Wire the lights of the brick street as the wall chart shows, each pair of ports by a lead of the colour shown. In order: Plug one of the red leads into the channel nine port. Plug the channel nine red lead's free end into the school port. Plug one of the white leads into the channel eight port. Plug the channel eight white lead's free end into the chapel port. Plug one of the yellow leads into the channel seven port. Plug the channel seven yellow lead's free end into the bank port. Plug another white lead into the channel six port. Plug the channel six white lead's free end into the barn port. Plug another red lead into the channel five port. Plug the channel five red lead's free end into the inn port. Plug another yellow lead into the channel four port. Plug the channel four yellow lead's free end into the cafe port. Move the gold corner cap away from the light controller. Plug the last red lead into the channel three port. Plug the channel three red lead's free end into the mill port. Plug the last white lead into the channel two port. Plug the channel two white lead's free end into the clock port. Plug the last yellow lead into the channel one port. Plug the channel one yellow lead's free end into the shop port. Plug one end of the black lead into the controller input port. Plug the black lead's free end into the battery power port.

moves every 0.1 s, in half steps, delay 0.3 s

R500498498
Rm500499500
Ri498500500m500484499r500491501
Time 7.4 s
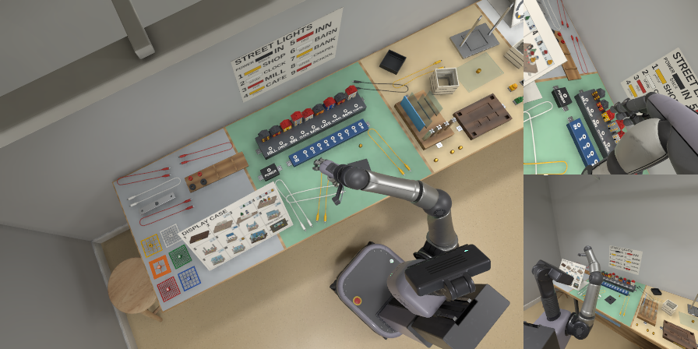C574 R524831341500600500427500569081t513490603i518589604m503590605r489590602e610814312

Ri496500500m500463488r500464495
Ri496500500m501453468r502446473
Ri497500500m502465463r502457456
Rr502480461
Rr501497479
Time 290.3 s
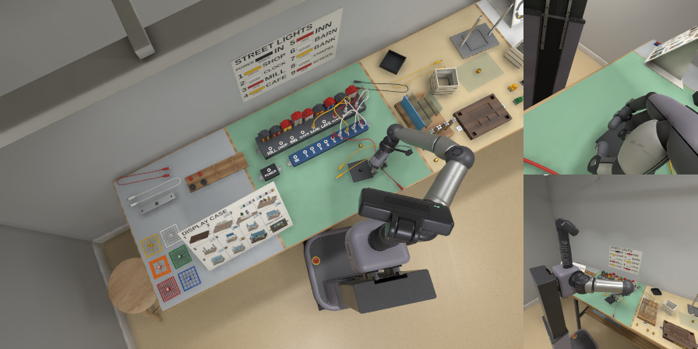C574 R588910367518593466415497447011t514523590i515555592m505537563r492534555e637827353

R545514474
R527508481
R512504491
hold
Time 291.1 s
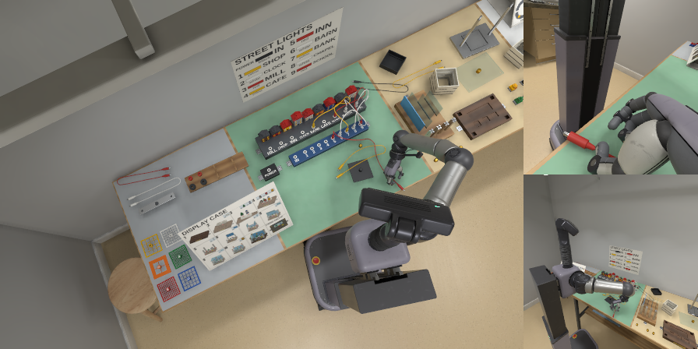C574 R607916357538581455424500435011t514523590i515555592m505537563r492534555e639830352

R517520479
R523530473502498500500
R523534473
R517534479
R509526486
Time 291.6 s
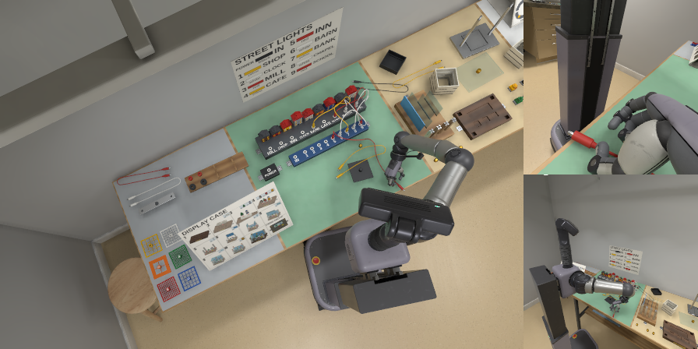C574 R609917355538581455424500435011t514523590i515555592m505537563r492534555e639831352

R504518492
R502510496
R500504498
hold
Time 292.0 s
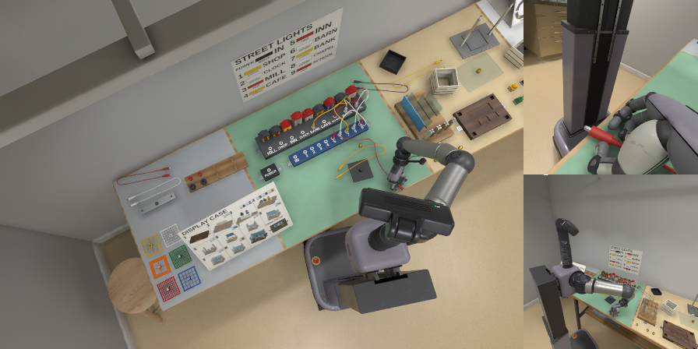C574 R612922352538581456424500435011t514523590i515555592m505537563r492534555e640833351

Rt500504500i500496500
Ri500495500
Rt500504500i500495500
Rt500503500i501495500
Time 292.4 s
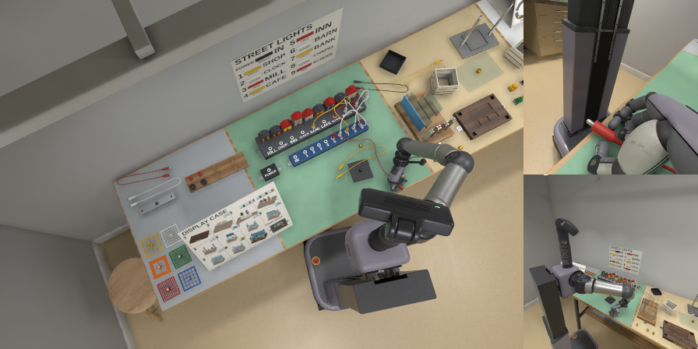C574 R613924352538582456424500435011t515523590i515555592m505537563r492533555e640833351

Ri501495500
Rt499502500i500495500
Rt500502499i500496498
Rt501511494i502488493m501500498r500501498
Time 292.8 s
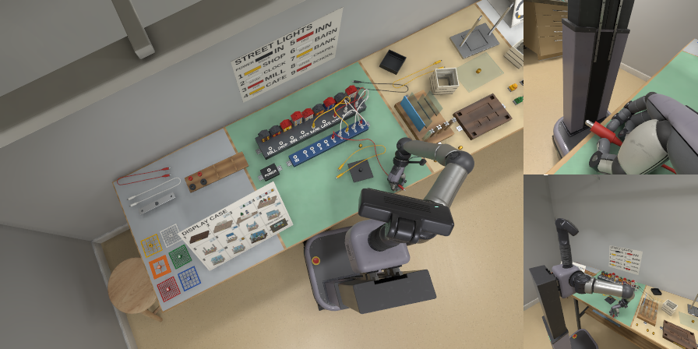C574 R613924352538582456424500435004t515527590i515550592m505537563r492533555e640833351

Rt502519489i504482487m501500497r500500497
Rt503521487i505481485
Ri504481486m500500497r500500498
R502494500t503520488r500500498
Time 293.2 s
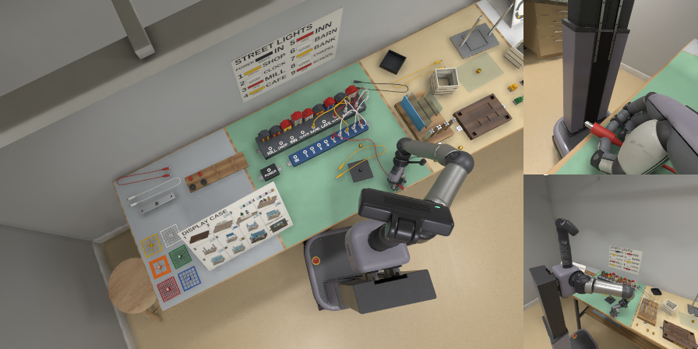C574 R612924351538582456424500435001t515528590i516547591m505537561r491534555e640833351

R502484500m500500497r500500498
R500464498r500500498
R498450498t502517490i503484489m500500497r500500498
R496448498t502512494i503488493r500500498
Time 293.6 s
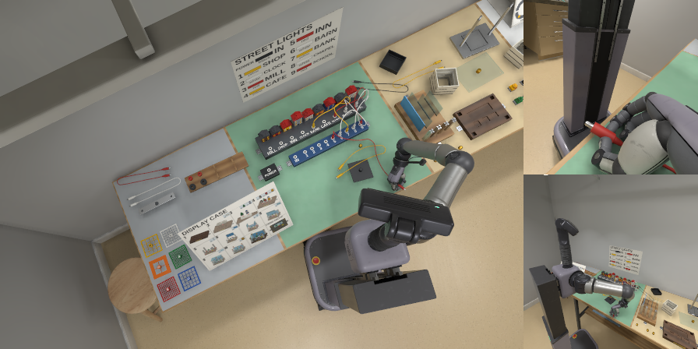C574 R613924351538581456424500435000t515529590i516546591m506537558r491534552e640833351

R496458498t501509496i502490495m500500498r500501498
Rm500500498r500501498
Ri502490494r500501498
hold
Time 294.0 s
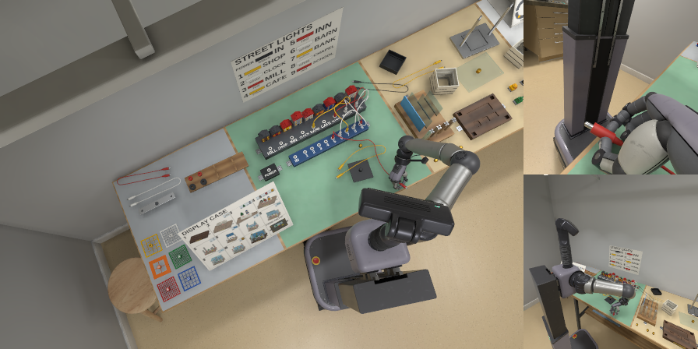C574 R613917351538581456424500435000t514529590i515547592m506537555r491534550e643829349

hold
Rm500501499r500501499
R500498500
R498496500
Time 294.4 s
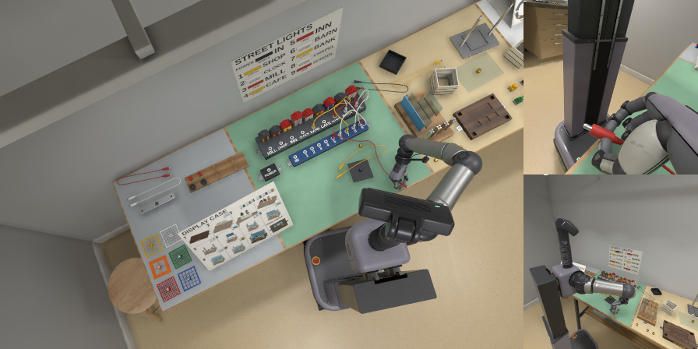C574 R613915351538581456424500435001t514529590i517547592m506537553r491535548e644828348

R492490508502502502500
R479482515508506506500e510498490
R460470534515510515500
R442460549525514523500
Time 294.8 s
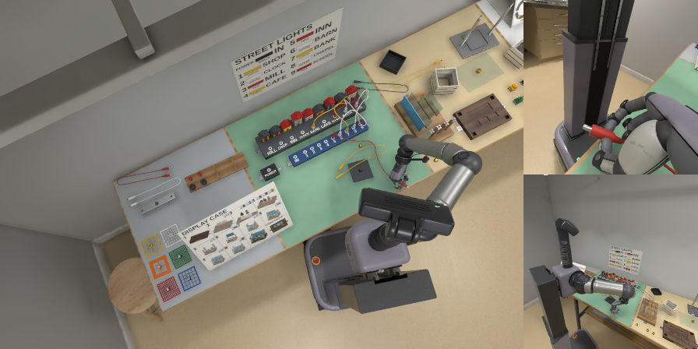C574 R613914351538581456424500435001t514529590i518546592m506538552r491536547e644828348

R423452566533518530500t503510495
R410452576537522532500
R404454584540524534500
R402460586542526534500t503511495i500489493
